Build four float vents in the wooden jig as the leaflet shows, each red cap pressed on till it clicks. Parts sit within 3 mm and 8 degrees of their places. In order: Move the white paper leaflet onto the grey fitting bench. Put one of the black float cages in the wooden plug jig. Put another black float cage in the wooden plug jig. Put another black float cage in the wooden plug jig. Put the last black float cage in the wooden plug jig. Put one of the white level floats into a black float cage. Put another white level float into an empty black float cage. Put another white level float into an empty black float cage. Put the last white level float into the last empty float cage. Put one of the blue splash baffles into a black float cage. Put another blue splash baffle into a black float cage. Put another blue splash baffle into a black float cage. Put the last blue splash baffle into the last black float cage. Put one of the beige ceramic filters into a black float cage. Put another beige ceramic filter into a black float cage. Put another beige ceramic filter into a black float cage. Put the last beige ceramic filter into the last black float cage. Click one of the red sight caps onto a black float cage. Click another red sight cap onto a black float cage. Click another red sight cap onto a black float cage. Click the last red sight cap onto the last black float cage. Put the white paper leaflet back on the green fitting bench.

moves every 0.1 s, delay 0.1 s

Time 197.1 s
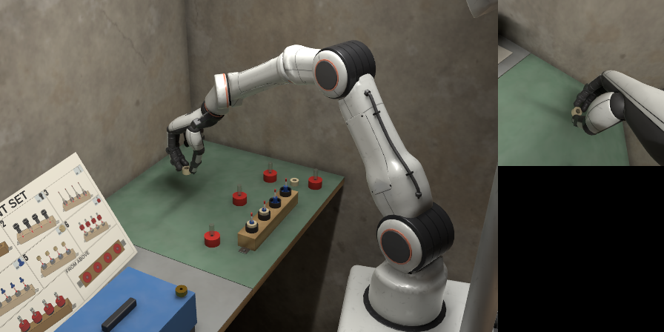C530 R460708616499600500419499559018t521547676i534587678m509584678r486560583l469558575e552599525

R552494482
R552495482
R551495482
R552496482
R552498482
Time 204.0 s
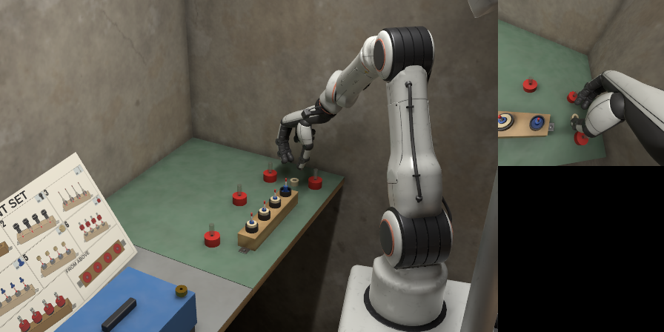C530 R533717637492599492441501581034t521539677i534594678m509594678r486558593l470556585e575598533

R503521506502503500500
R500510500
R499502498501501500500
R499499499
hold
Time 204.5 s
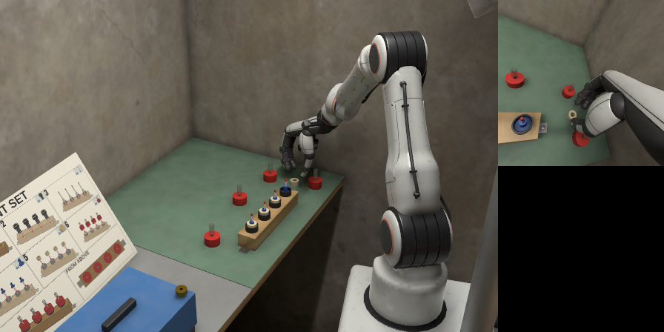C530 R534725640491599494445500584034t521539677i534594678m509594678r486558593l470556585e574600536

R500499499
hold
hold
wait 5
R499504498
R499511497
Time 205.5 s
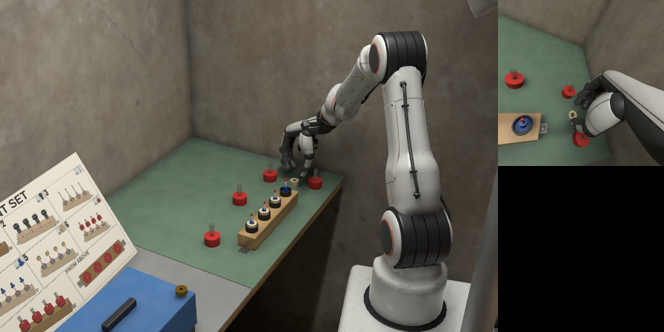C530 R534725640491599494445500584034t521539677i534594678m509594678r486558593l470556585e574600536

R499516497
R499516498t500504500i500496500m500496500
R499512498t500509500i500493500m500494500
R499508499t500506500m500494500
R500503499t500505500i500493500m500494500
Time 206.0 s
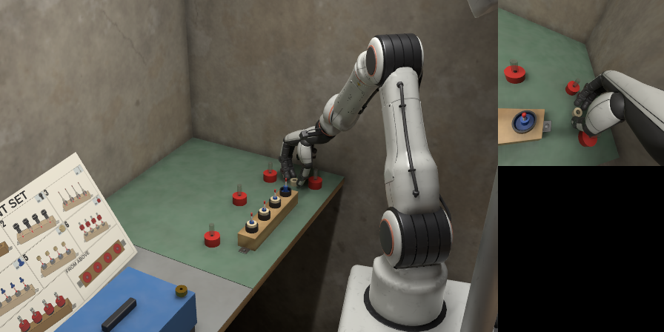C530 R533733639491599494445500584022t521545677i534588679m509589678r486558593l470556585e573603540

Rt500501499i500498499m500499499
Rt500505499i499497499m500498499r500500499l501500499
Rt501506498m500498498r500500496l501500496
hold
Ri500497499m500497499r500500496l501500496
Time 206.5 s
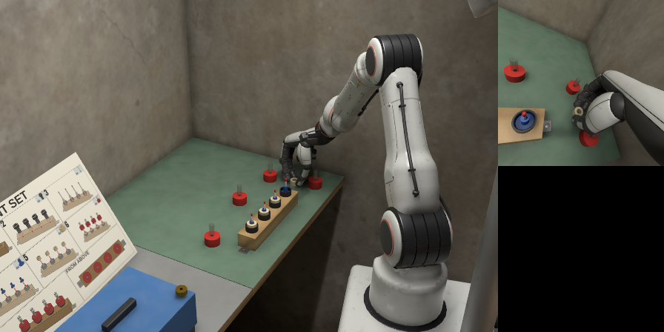C530 R533733639491599494445500584019t522547676i534586678m509587678r486558590l470556581e573603540

Rt500505499r499500496l501501496
Rr499500496
R500498499r500501496l500501497
R500490499
R500479498500499500500r500501498l500501498
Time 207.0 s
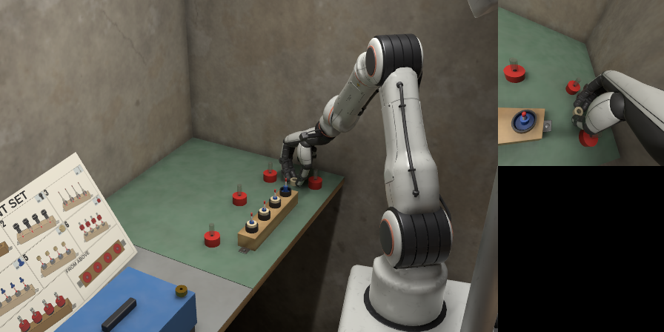C530 R533732639491599494445500584018t521547676i534586678m509587678r486558585l470557577e574602539

R499466493500498500500r499502498
R497458488500497500500
R494458480500496500500
R492461471499496500500
R490469462499496500500
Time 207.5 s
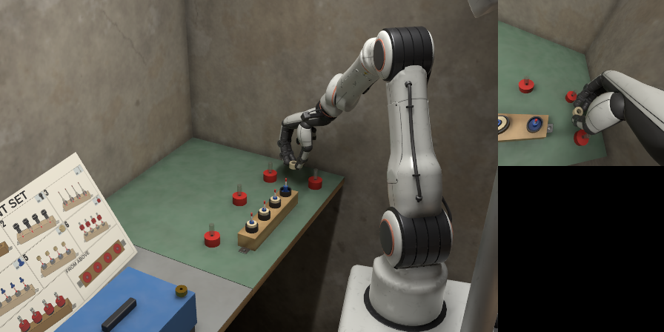C530 R532714633491599494441500581018t521547676i534586678m509587678r486560583l469558575e575596529

R489477458499495500500
R488487457499495500500
R489495460
R491505471498498500500
R496511485
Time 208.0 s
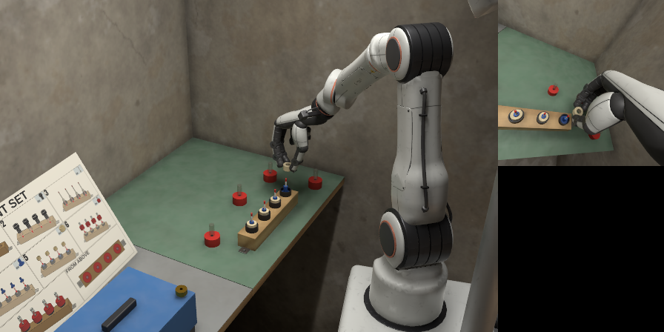C530 R526705612492599494436499577018t521547676i534586678m509587678r486560583l469558575e576588509

R498509494499499500500
hold
hold
hold
hold
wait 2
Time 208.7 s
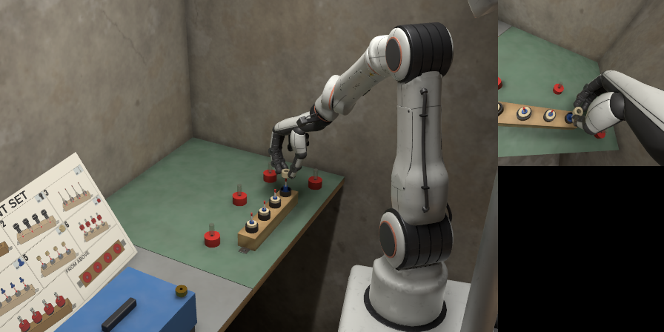C530 R525708610492599493436500576018t521547676i534586678m509587678r486560583l469558575e576588508

R500501499
R499503500500500499500
R499504500500500498500
R500504500
R500505499
R500506499
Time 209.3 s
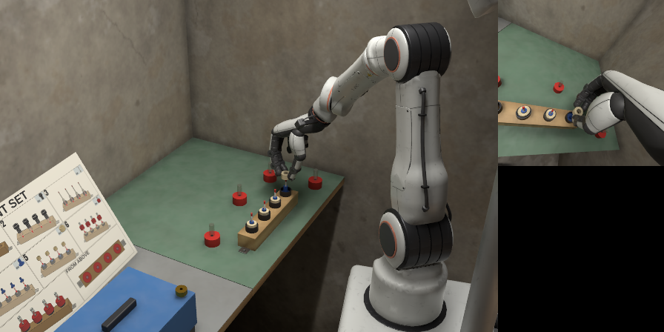C530 R525710610494600493436502576018t521547676i534586678m509587678r486560583l469558575e575588509

R500505499
R500505499
R500505499
R500505499
R501504500
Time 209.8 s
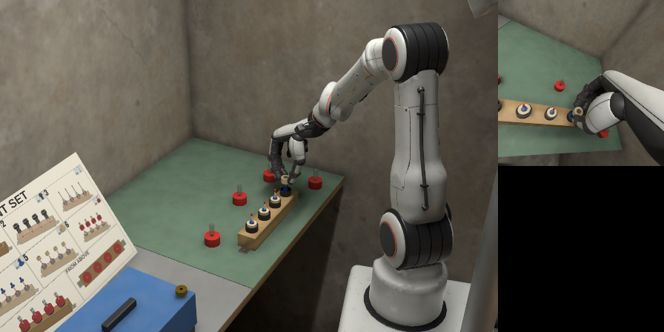C530 R525714610494600493436502576018t521547676i534586678m509587678r486560583l469558575e575589511

R500504500
R500505499
R500506499
R500505499
R500504500
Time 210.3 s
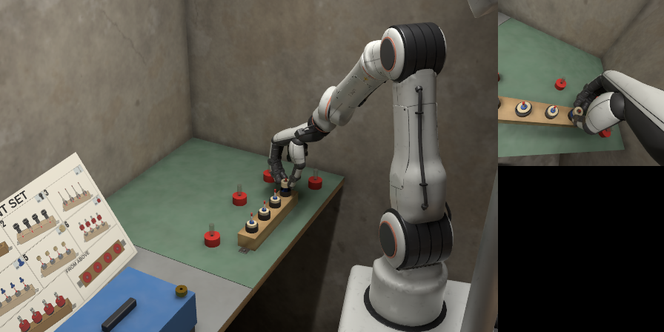C530 R525717610494600493436502576018t521547676i534586678m509587678r486560583l469558575e574590513

R500504499
R500505499
R500505499t500503500i500499500m500499500
R500505499t501500500i500499500m500499500
R500504499t500499500i500501500m500501500
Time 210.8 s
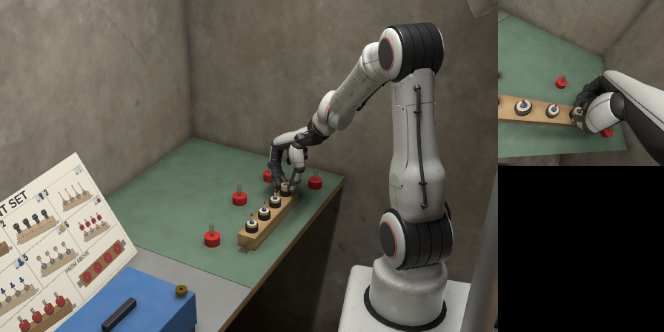C530 R525720610494600493436501576019t522546677i534586678m509587678r486560583l469558575e574590515

Rt500498500i500502500m500502500
Rt500498500i500503500m500504501
Rt500498500i500503500m500504501
Rt500495500i500506500m500509501r500499503l500499502
Rm500505500
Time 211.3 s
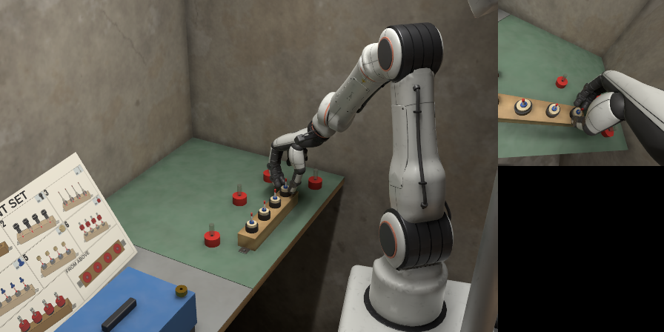C530 R525720610494600493436501576026t522543677i534589678m509590678r486560583l469558575e574590515

Rl500499502
R501498499r500500503l500500502
R501491499i499501500l501500502
R500483499t500504500i499497500m500498500r500499508l501499507
R500476500t500506500i500495500m500495500
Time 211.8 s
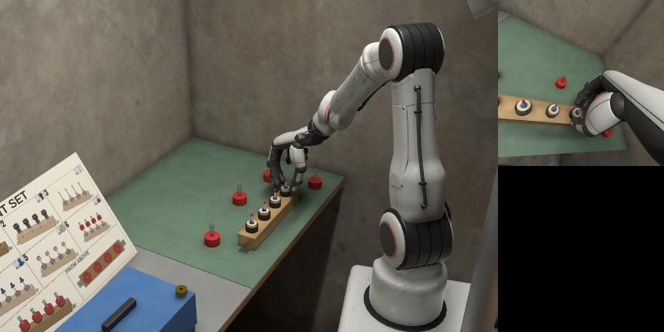C530 R525718610494600493436501576034t522539677i534594678m509594678r486558588l469557579e574590514

R499473502500499500500t500506500i500495500m500495500
R497477512i500495500m500495500
R494486524501498499500t500503499i500498499m500499499r500500499l501500500
R490495535502497498500t500506498i500497499m500498499r500500496l501500496
R487500541503496498500t499500500i500499500m500498500r500499500l501500500
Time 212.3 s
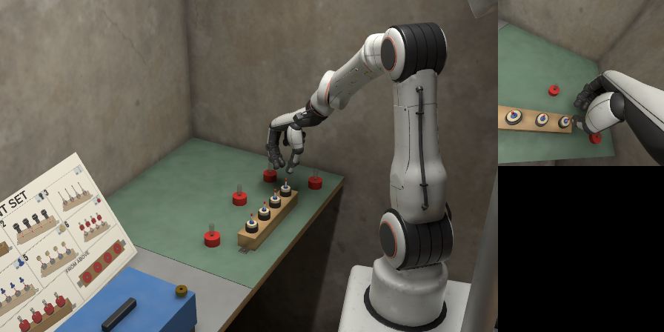C530 R523707618495600494434501575020t522547676i534587678m509588677r486557594l470556585e575589513

R487503543503496499500i500500501r500500501l500500501
R488504544504495499500
R489508541504496499500t500499500
R489511536504497500500
R492513525504498500500
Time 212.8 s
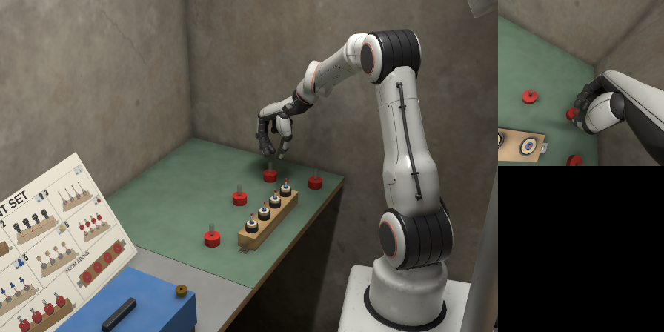C530 R517711641499600498428501569019t521546677i534587678m509586678r486557594l470556585e569598532

R496513513
R498508504
hold
hold
hold
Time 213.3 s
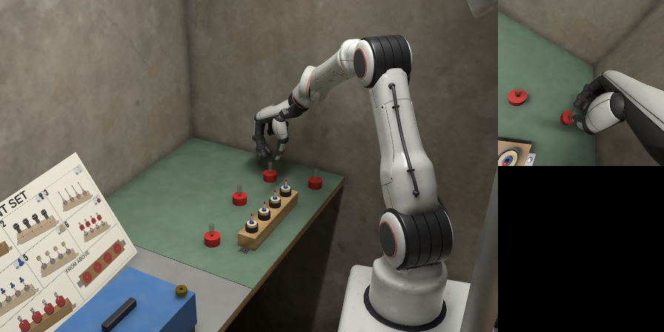C530 R515715647499600500427499568019t521546676i534587678m509586678r486557594l470556585e567603539

hold
hold
hold
R501505499
R501511499
R500515499500499500500
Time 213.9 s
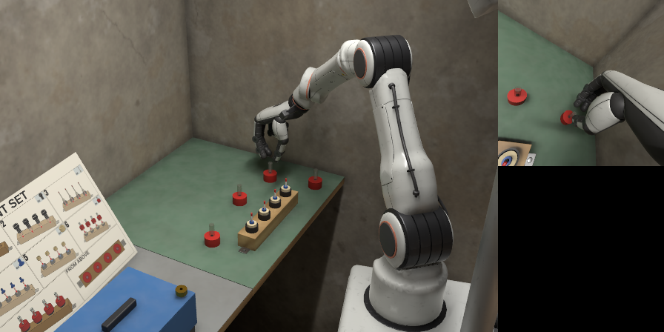C530 R515718647499600501427499568019t521546676i534587678m509586678r486557594l470556585e567604540

R500515499
R500516499
R500516498t500502500i500496500m500497500
R500513498t500505500i500494500m500495500
R501507499i500494500
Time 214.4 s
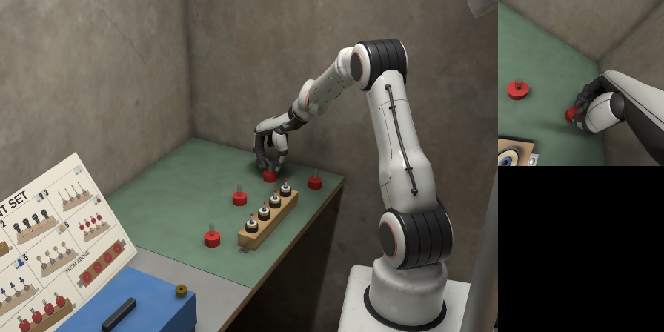C530 R515726647499600500427499568017t521547676i534585678m509585678r486557594l470556585e567607543

R501502499t500504500i500494499m500495500
Rt500504500i500494499m500495500
Rt500504500i500494500m500495500
Rt500499500i500498500m500495500
R500499499t500502499m500499499
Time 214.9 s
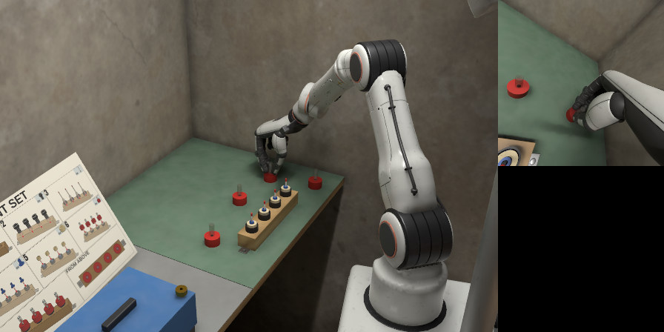C530 R515728647498600501427498568004t521552677i534576679m509577678r486557594l470556585e566607544

Rt501506498i499499499m500499499r500500498l501500498
Rr500500496l501500496
Rt501505499r500500496
R500497499t500504499r500500496l500500496
R500489498r500501496l500501497
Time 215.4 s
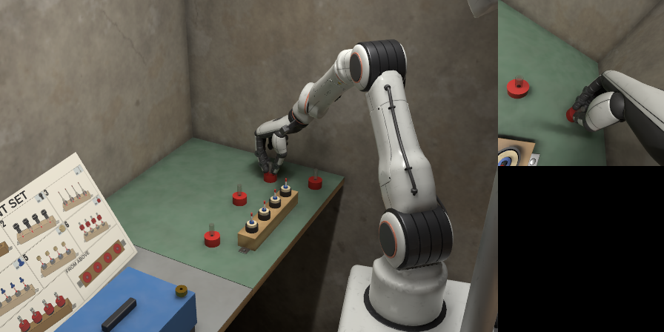C530 R515728647498600500427499568004t521553676i534577678m509578678r486557590l470556581e566607544

R500479496501498500500
R499469488501495500500
R497464478500492500500
R495464468499489500500
R494470460499487500500i499497499m500498499r499501498l500500499
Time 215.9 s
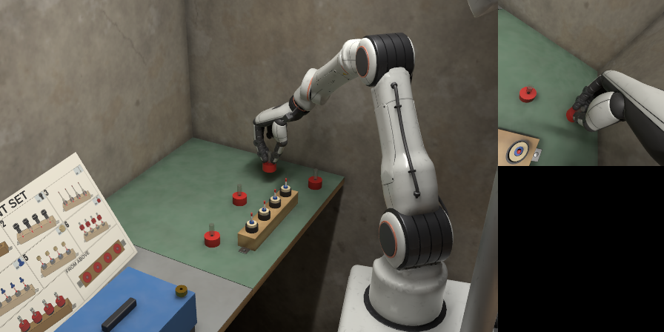C530 R514714641498600502421497561004t521553676i534577678m509578678r486558587l470557578e568602537

R492476455499486500500t501505499l500501498
R492481453499485500500r500501497l500501498
R492485451498484500500r500501498l501501498
R492488451498484500500r500501498
R491490450498484499500
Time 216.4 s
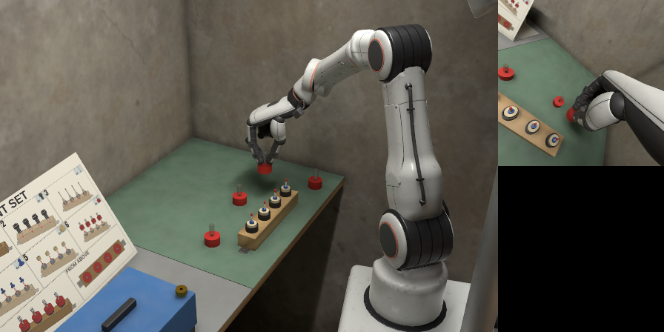C530 R509702614498600501406497535003t521553677i533577678m509578678r486559583l469558576e571592519

R491491449498483499500
R492492449498484500500
R492494450498485500500
R492496449498485500500
R491498450498486500500
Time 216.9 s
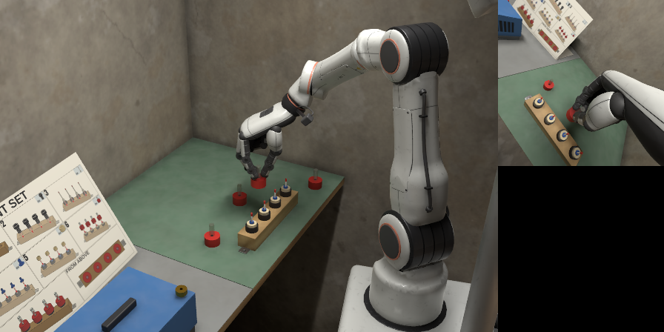C530 R505699587498600501400498507003t521553677i533577678m509578678r486559583l469558575e574588505

R492501451498488500500
R493504455498490500500
R495508467498493500500
R496510481
R498508492499499500500
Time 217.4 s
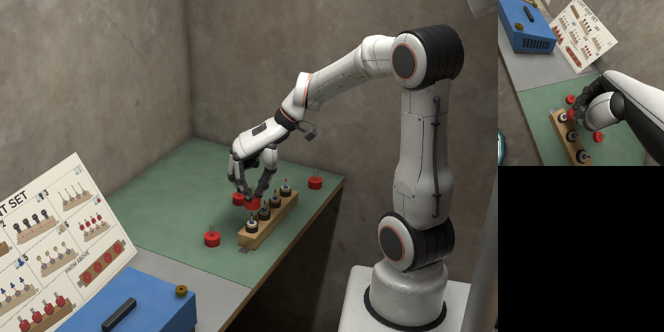C530 R501701568499600500400499491003t521553677i533577678m509578678r486559583l469558575e576586497

R500503497
hold
hold
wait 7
R500501500
R500503500499500500500t500505499l500500499
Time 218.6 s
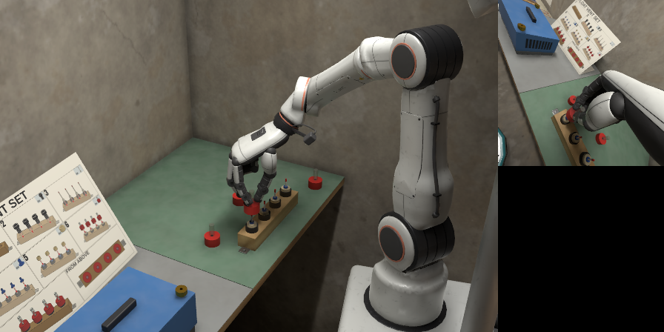C530 R501702567499600499400499491003t521553677i533577678m509578678r486559583l469558575e576586497

R500504500
R501505500
R501505500
R500505499
R500504499
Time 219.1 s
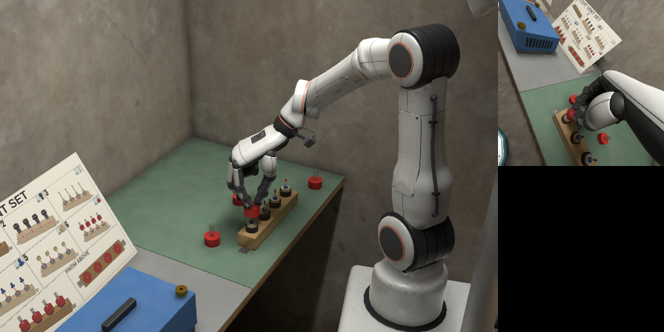C530 R501705567499600498400499491003t521553677i533577678m509578678r486559583l469558575e575586499

R500505499
R500505500
R501505500
R501505500
R501505500
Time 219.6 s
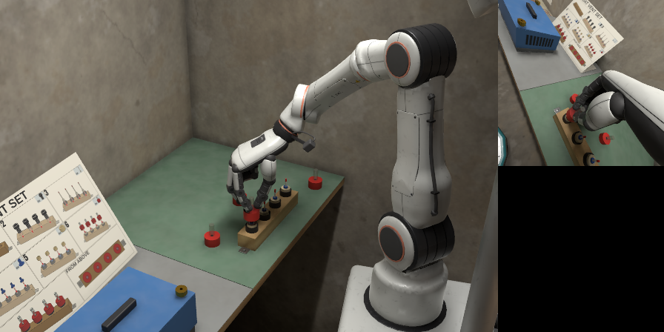C530 R501708567499600498400499491003t521553677i533577678m509578678r486559583l469558575e574587501

R500505499
R500504499
R500504499
R501505500
R501505500
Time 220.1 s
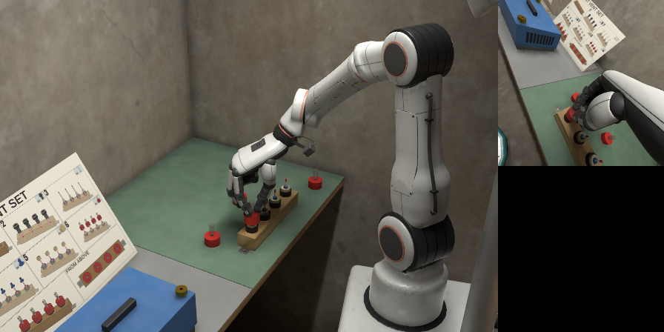C530 R501710567499600498400499491003t521553677i533577678m509578678r486559583l469558575e573587502

R500505500
R500505499
R500505499
R500504500
R501504500
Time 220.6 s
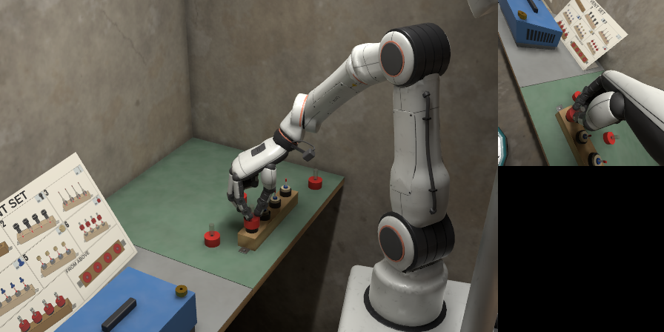C530 R501714567499600498400499491003t521553677i533577678m509578678r486559583l469558575e572588504

R501503500
hold
R500500500
R500500499
hold
R500501499t501509497i499496498m499496498r500501499
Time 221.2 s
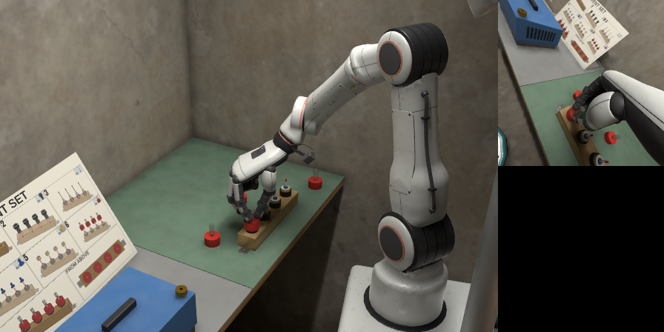C530 R501715567499600498400499491003t521553677i533577678m509578678r486559583l469558575e572588505

R500504500t501507498i499497499m500497499r500501498l501501499
R501507500
R501509500t501508498i499496499m500496499r500501498l500501498
R501512499t501509497m500496498
R500513499t501506498i500497499m500497499
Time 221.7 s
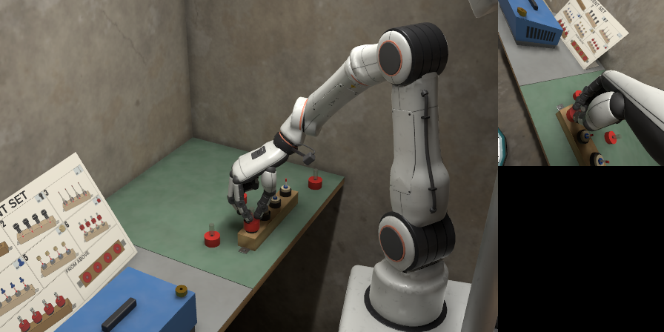C530 R501716567498600498400498491003t521553677i533577678m509577678r486561580l469559573e572588505

R501514499r500499501l501499502
R501514499r500499503l501498503
hold
hold
R500503500r499499501l501500501
